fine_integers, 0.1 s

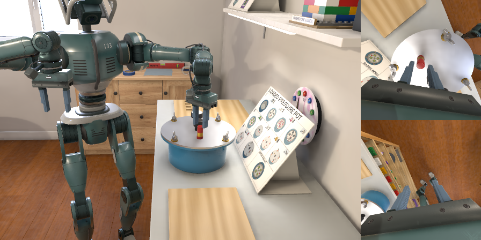R 444 -202 294, 0 0 -100, -51 -86 0, 58. L 557 268 195, 0 0 -100, -95 -32 0, 34. Base. Camera 1414 -282 635, -81 44 -39, 47 88 1
44400,-20225,29426,-30300,8246,55,5770,55720,26770,19481,-25453,18368,49,3421,0,0,0

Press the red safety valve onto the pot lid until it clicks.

44397,-20228,29422,-30300,8245,53,5770,54005,25662,21797,-25456,18358,70,3421,19,-4,-1
